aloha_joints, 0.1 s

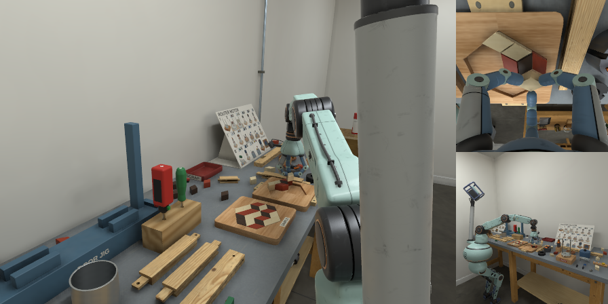R joints 67 58 42 9 77 52, 251 -628 66, -1 1 -100, -51 -86 0, 28, tips 0 -24 132, 18 10 132, -19 10 133. Torso joints 233. Base. Camera -36 468 487, 44 -85 -29, -88 -47 2
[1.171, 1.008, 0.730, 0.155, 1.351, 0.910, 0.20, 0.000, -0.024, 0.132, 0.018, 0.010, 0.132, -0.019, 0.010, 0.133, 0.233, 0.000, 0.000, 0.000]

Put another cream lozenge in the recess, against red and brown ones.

[1.174, 1.018, 0.727, 0.153, 1.342, 0.906, 0.09, 0.000, -0.023, 0.131, 0.015, 0.009, 0.131, -0.015, 0.009, 0.130, 0.233, 0.000, 0.000, 0.000]
